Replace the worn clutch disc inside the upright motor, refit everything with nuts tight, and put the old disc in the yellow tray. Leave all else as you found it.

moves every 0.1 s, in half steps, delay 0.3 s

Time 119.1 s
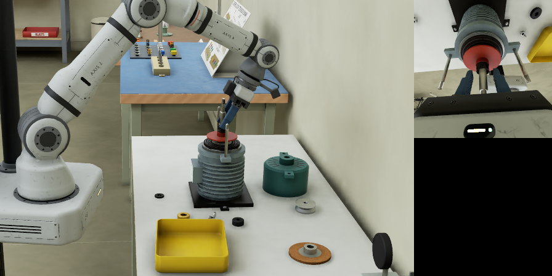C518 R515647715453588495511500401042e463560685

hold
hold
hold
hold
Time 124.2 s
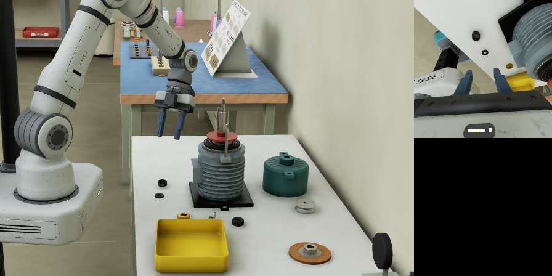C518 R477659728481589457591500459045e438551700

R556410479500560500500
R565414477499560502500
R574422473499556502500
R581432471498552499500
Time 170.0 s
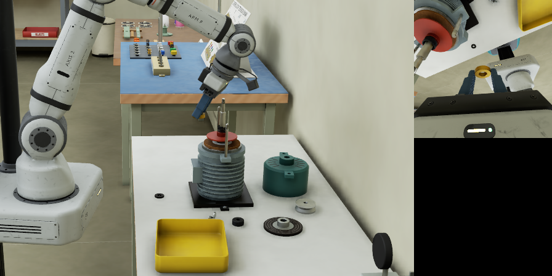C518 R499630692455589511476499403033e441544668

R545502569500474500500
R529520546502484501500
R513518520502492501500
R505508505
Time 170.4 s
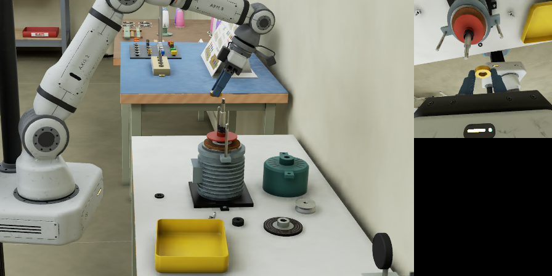C518 R511621709453588498504500400033e453551678

hold
hold
R500522500
R500546500
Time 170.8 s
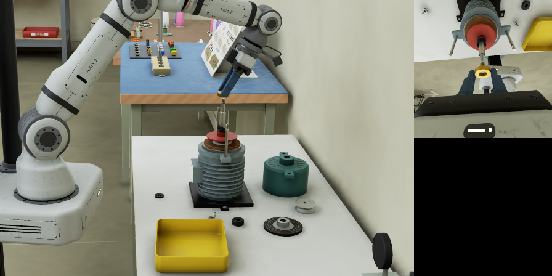C518 R515624715453588495512500401033e458556683

R500562500
R500566500
R498566499
R500562500
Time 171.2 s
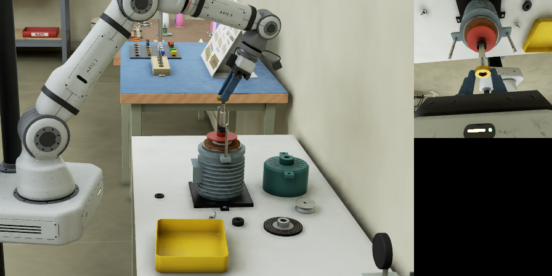C518 R515628715453588495511500401033e459556683

R500546500
R500528500
R498510499
hold
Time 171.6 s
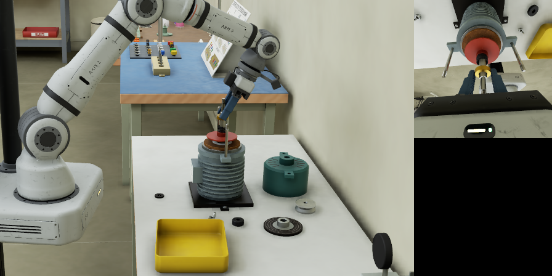C518 R515642715453588495511500401033e461559684

R500502500
hold
R500502500500500500515
hold
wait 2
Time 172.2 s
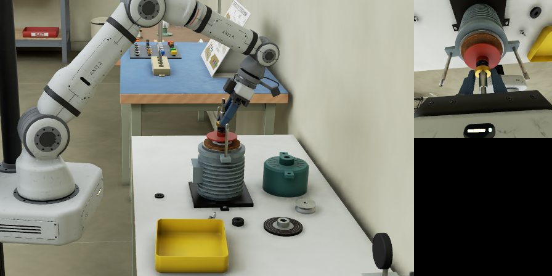C518 R514645715453588495512500401033e462560684

R498494499
R500476500
R500454500
R500426500
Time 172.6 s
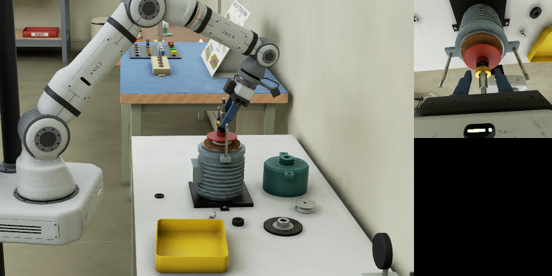C518 R514646715453588495512500401048e462560684

R498408499500500500511
R501410502501500498500
R507430504
R530460511499502496500
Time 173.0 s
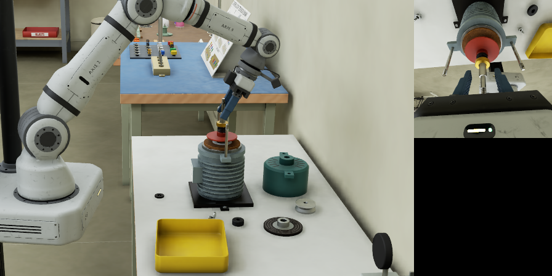C518 R515637715453588495511500401048e460558684

R555488518500502492500
R576514526501504488500
R585530528502504484500
R587544529501504482500
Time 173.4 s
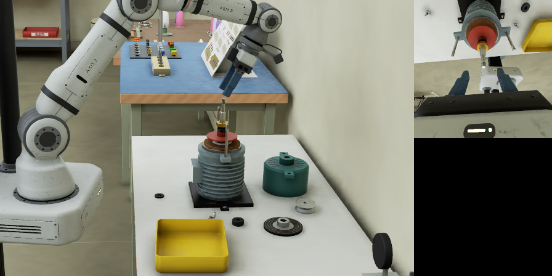C518 R517622716455589495511500401059e459557683

R587552529502506480500
R583558530502506478500
R580562527502506478500
R574568525500506477500
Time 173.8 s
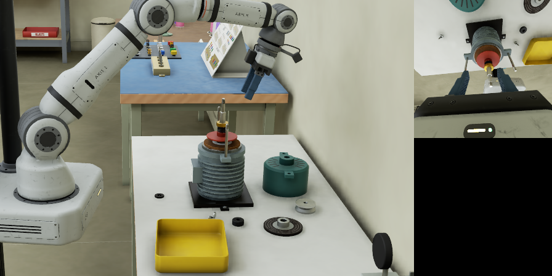C518 R534627722464593497508500400059e469567687

R570574524500506477500
R562578522500506477500
R557584520502506478500
R546592515502504480500
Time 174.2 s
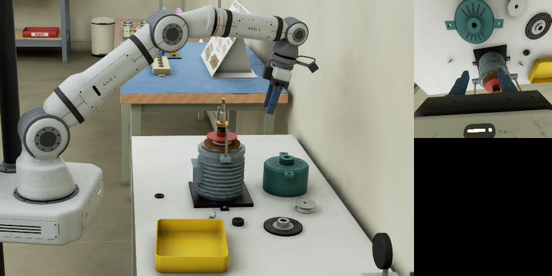C518 R550640727478598499504500400059e478578691

R536592512501504484500
R521580508499504487500
R510560503499502489500
R502532501
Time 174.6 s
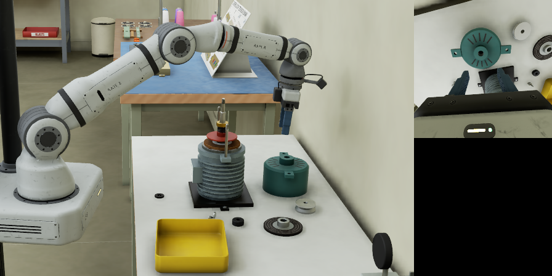C518 R562657731493600500500500400059e482585694

R500510500
hold
hold
R500516500
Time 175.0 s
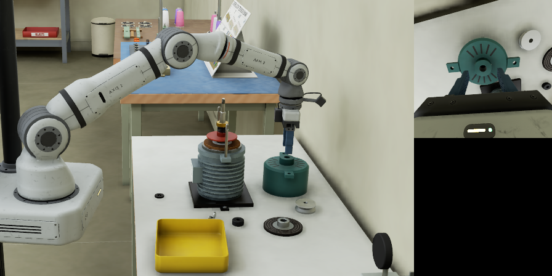C518 R565670732500600500499500400059e483588695

R501532498
R501540498
R500534500500502500500
R500526500500504500500
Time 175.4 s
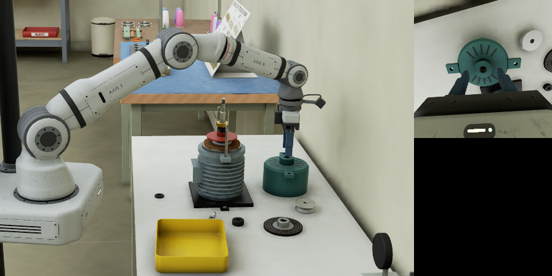C518 R565672732500600500499500400059e483588695

R500518500500504500474
R500508500500500500500
hold
R500500500500496500500
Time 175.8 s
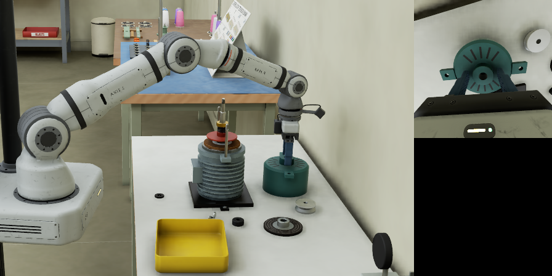C518 R565679732500600500497500400059e485591696

hold
hold
hold
hold
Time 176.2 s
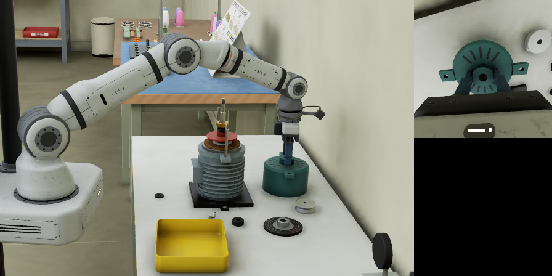C518 R565680732500600500498500400044e485592696

R498476499
R498450499
R498412499
R496386499501498498500
R494378498
R490380497501496498500
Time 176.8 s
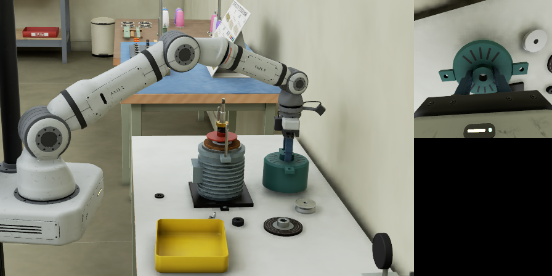C518 R565674732499600499499499400044e484590696

R485384496500496500500
R481384495500496500500
R476386491502496501500
R472386490
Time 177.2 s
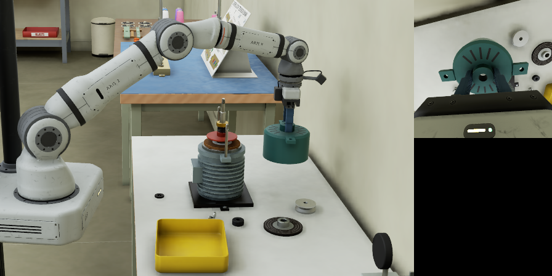C518 R564650732500600500501500400044e480582694

R464390488500496500500
R456392485
R447398483501496498500
R440402479501494498500
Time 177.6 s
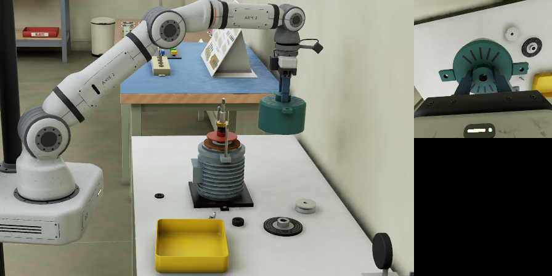C518 R558628730499600500503500400044e475574692

R428412475
R418424473500496500500
R409440470
R401456468500496500500
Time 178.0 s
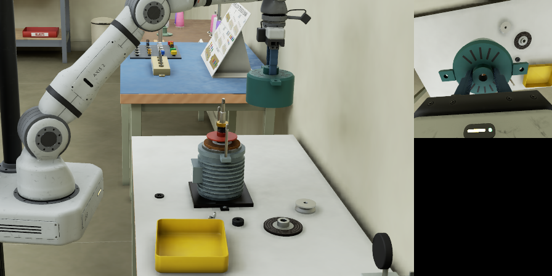C518 R547608726500600500507500400044e465563688

R399482467
R405506469499498502500
R432532476499498502500
R462552487
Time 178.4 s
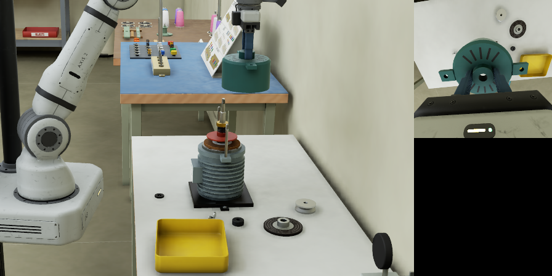C518 R528598720501600500509500400044e447549680

R487576494
R496588499
R498582499
R498560499
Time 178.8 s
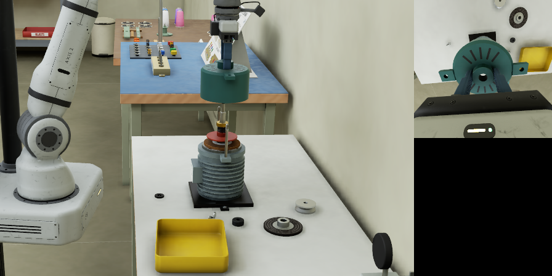C518 R516606715500600500510500401044e433542674

R498530499
hold
hold
hold
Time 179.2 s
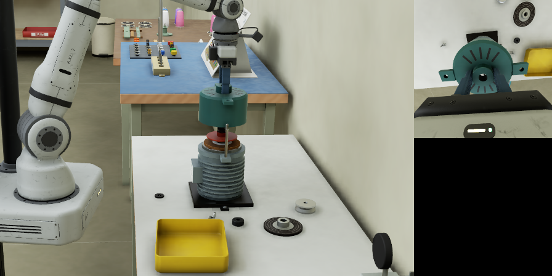C518 R516622715500600500510500401044e434542675

hold
R501510498
R501528498
R499540498
R498540499
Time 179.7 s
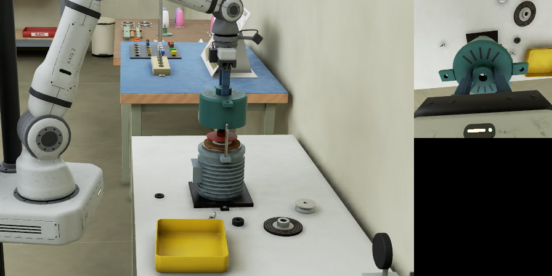C518 R516623715500600500510500401044e435543675

R498536499
R500532500
R500522500
R498512499
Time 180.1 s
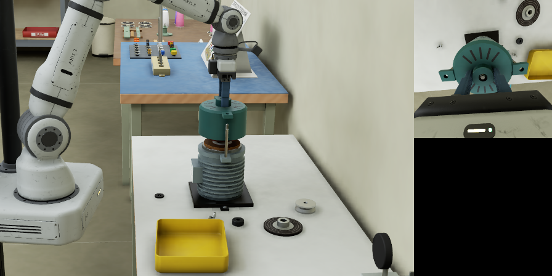C518 R516632715500600500510500401044e436543676

R498502499
hold
hold
hold
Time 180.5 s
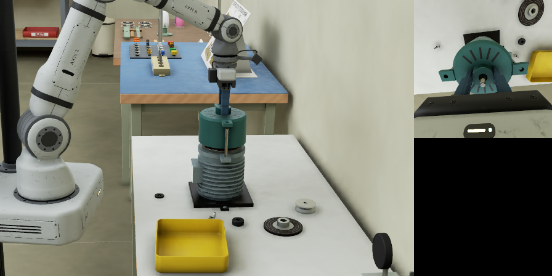C518 R516637715500600500510500401044e438544677

hold
R498508499
R498520499
R500522500
R500512500
hold
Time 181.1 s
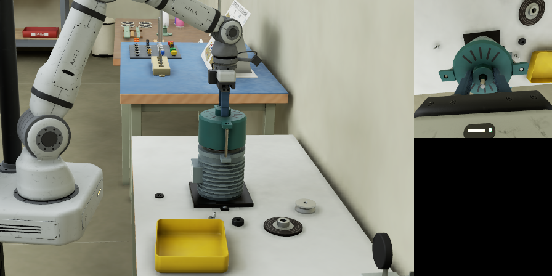C518 R516639715500600500510500401044e438544677

R498498499
hold
hold
R500502500500500500515
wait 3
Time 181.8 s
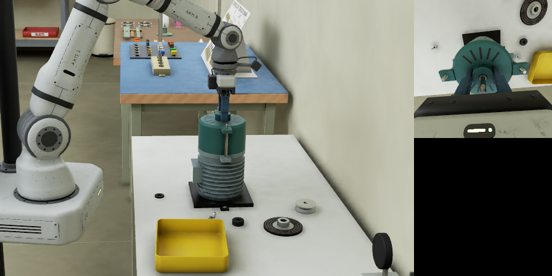C518 R516642715500600500510500401044e440545678

hold
hold
R500488500
R500464500
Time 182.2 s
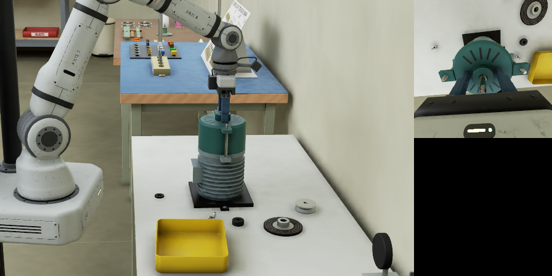C518 R516642715500600500510500401059e440545678

R498436499
R498414499
R500412508500494500481
R501430525500486500500
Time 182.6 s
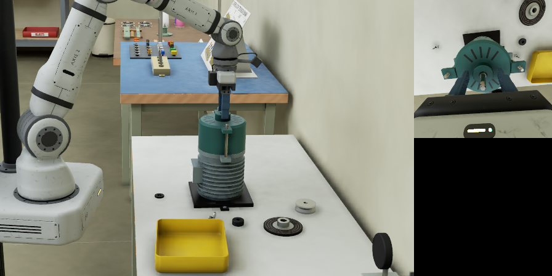C518 R516637715500600500510500401059e439544677

R504458553500474500500
R506482583500458500500
R508502602500446500500
R509522609500438500500
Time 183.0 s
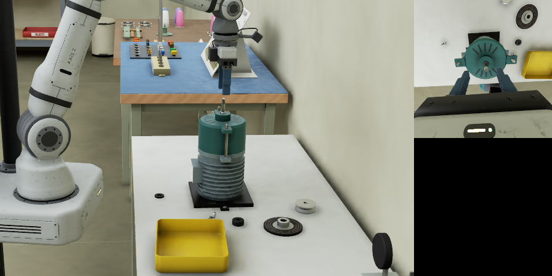C518 R516621718500600500517500401053e435543676

R507540606500434500500
R505554599500428500500
R506568589502426501500
R506578581502424501500
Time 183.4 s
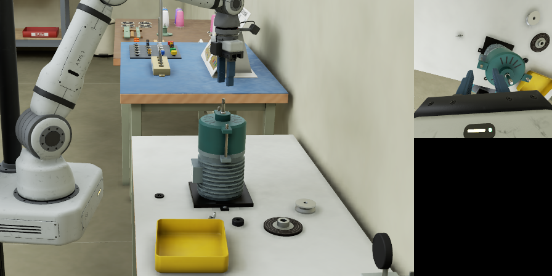C518 R517623739500600500554500416040e441547685

R505586570502422501500
R503592563500420500500
R504598553501422498500
R502604544501424498500
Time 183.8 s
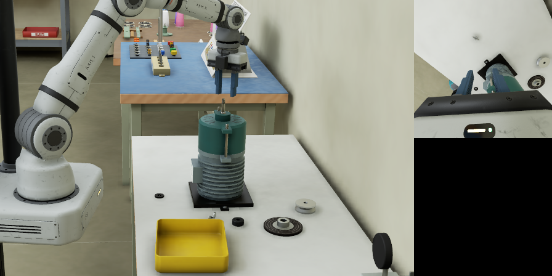C518 R519640759499600500592500462040e451558700

R503608534502428499500
R503608526502430501500
R501610519500434500500
R500610515500440500500
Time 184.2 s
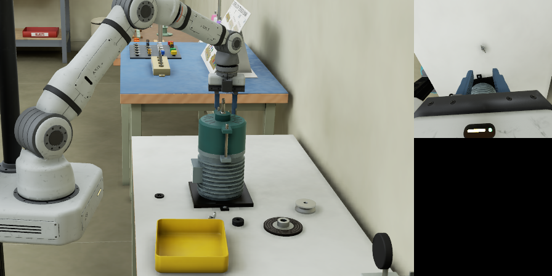C518 R519658768500600499600500509040e455565708

R500598508501452498500
R501578504501466498500
R499548502501478498500
R500522500
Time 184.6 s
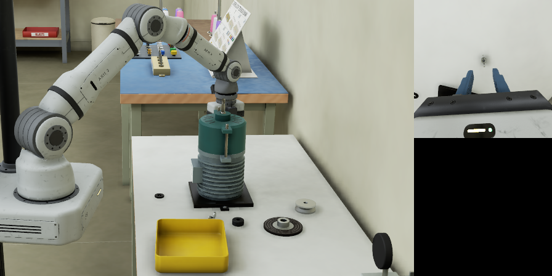C518 R519681772499600500585501552040e461576715

hold
hold
hold
R500516500
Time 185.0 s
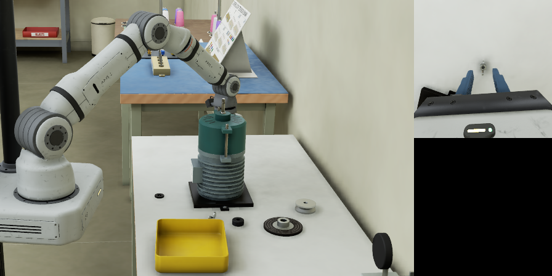C518 R519690772500600500578500563040e463581718

R500532500
R502540501
R502534501
R500526500500502500500
R500518500500504500467
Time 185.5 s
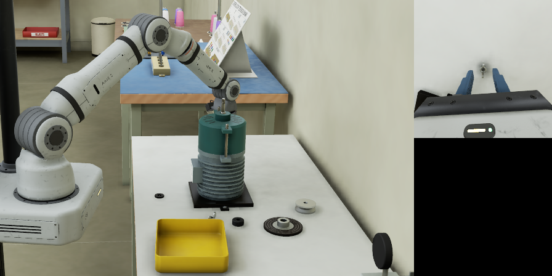C518 R519695772500600500578500563040e464583718

R500508500500502500500
R500502500500498500500
hold
hold
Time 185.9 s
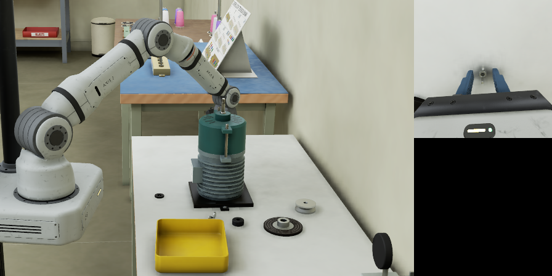C518 R520700772500600500579500561040e465586720

hold
hold
hold
hold
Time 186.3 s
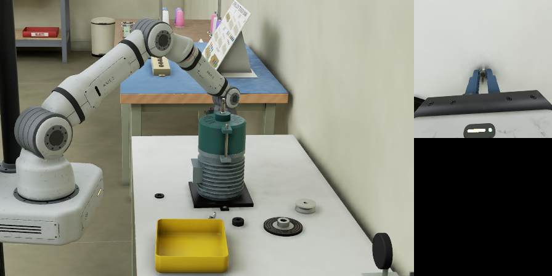C518 R520700772500600500578500562015e466586720

R498476499500496500500
R498450499500492500500
R500420500502480501500
R500404500500470500500
R501392498500460500500
R499388496500456500500
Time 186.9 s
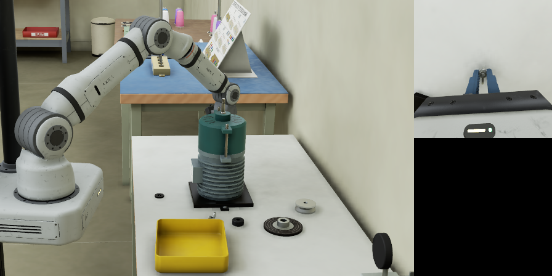C518 R519695772500600500576500564015e464584719

R499388489500452500500
R497390482500448500500
R494394471499446502500
R493398460498446501500
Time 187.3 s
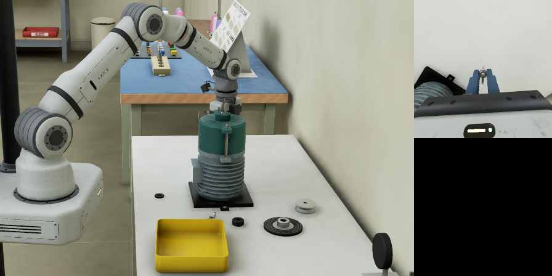C518 R519674772500600500557499582015e459574714

R491404450498446499500
R488412438500446500500
R486422423500448500500
R485434415500452500500
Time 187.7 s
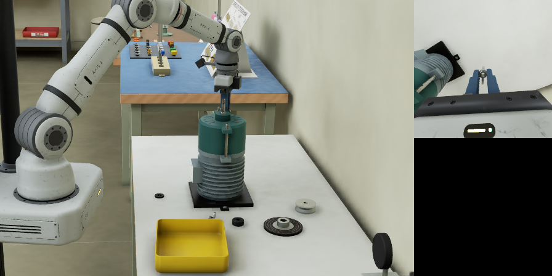C518 R519652766500600500522500597015e454564706

R483456408500456500500
R482478410500462500500
R489504430498472501500
R492520456498482501500
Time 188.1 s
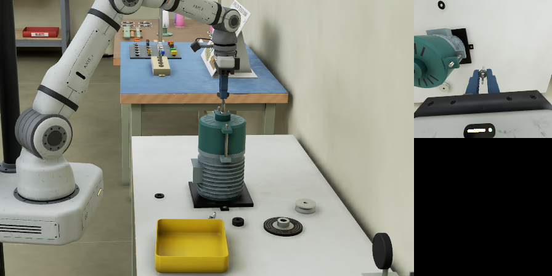C518 R516635751500600500486500599015e446553694

R497522480498490499500
hold
R500500500500500500500
hold
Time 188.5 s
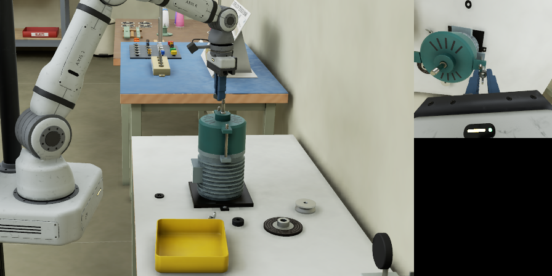C518 R513635737500600500465500594015e441547686

hold
R500506500
R500514500
R500516500
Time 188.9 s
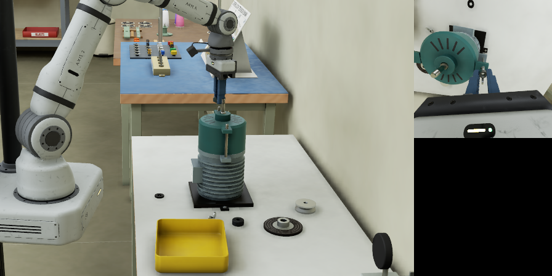C518 R513636736500600500463500593015e441547686

R500512500
R500506500
hold
R500500500
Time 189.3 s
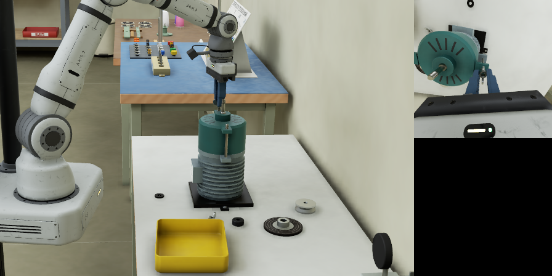C518 R513638736500600500463500593015e441548686

hold
R500502500
R500508500
R500512500500508500500
R500510500500546500500
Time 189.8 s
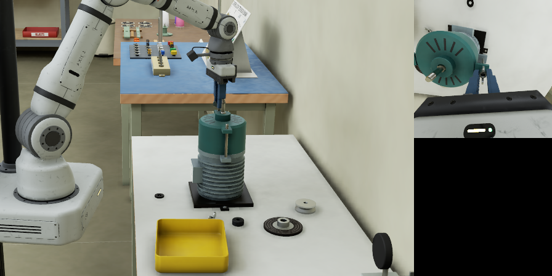C518 R513639736500600500463500593015e442548686

R500504500500588500500
R500504500500612500500
R500504500500618500500
R500504500500618500500
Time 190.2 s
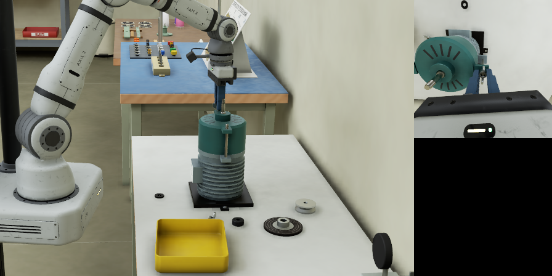C518 R513640736500600500484500599015e442548687

R500504500500618500500
R499504502500618500500
R499504502500618500500
R499504502500618500500
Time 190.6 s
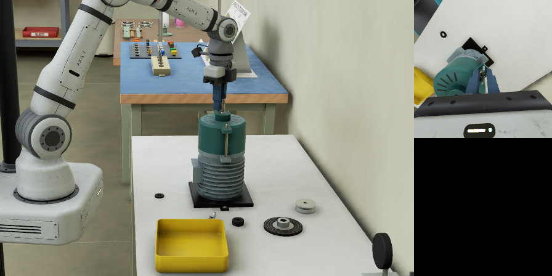C518 R513640736500600500561500579015e442548687

R501504502500618500500
R501504502500618500500
R501504502500618500500
R501504502500618500500
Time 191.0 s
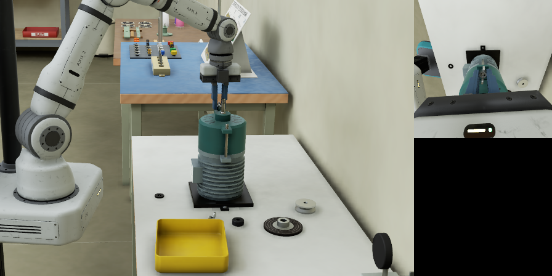C518 R513640736500600500600500508015e442548687

R501504502500618500500
R501504502500618500500
R502504501500618500500
R502504501501618498500
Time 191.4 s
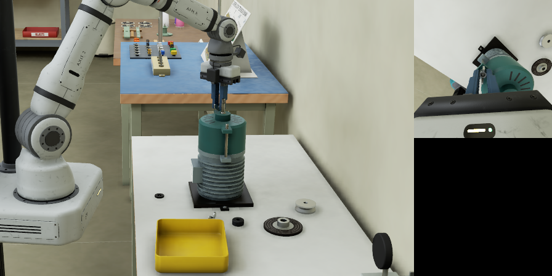C518 R513640736500600500573500432015e442548687

R502504501501618498500
R502504501500618500500
R502504501502618501500
R502504501502618501500
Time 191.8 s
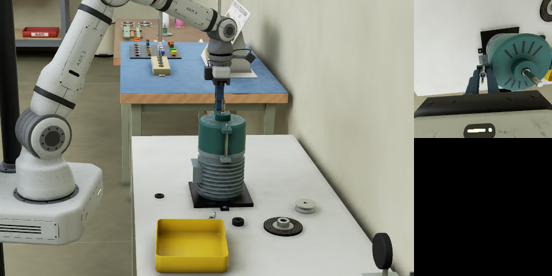C518 R513641736500600500499500400015e442548687

R502504501500618500500
R502502501500618500500
R502502501500618500500
R502502501500618500500
